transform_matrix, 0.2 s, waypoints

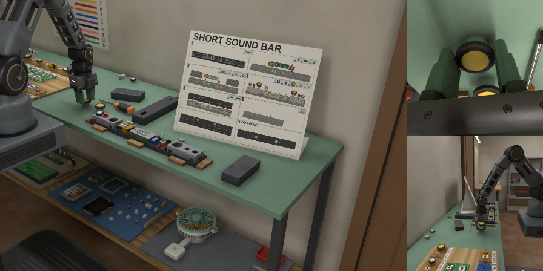R 445 132 37, -1 0 -100, 100 2 -1, 41. Base. Camera -519 -1153 695, 72 52 -46, 60 -80 4
matrix: -0.020 1.000 -0.005 0.445 1.000 0.020 -0.004 0.132 -0.004 -0.005 -1.000 0.037; gripper: 0.041
base: 0.000 0.000 0.000

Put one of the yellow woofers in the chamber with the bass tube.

matrix: -0.019 1.000 -0.005 0.443 1.000 0.019 -0.004 0.123 -0.004 -0.005 -1.000 0.052; gripper: 0.032
